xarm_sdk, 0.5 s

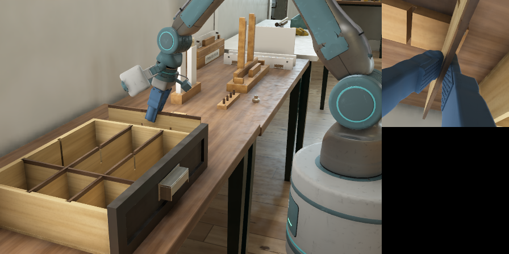R 581 -204 882, 31 -7 -95, 24 97 0, 5. Base. Camera 278 1040 1328, 14 -93 -35, -99 -15 0
arm.set_servo_cartesian([580.6, -203.9, 882.1, 179.9, 18.4, 166.2])
arm.set_gripper_position(47)
base.move(0.0, 0.0, 0.0)

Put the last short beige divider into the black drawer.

arm.set_servo_cartesian([581.7, -198.0, 964.7, 180.0, 18.5, 166.2])
arm.set_gripper_position(0)
base.move(0.0, -0.1, 0.0)
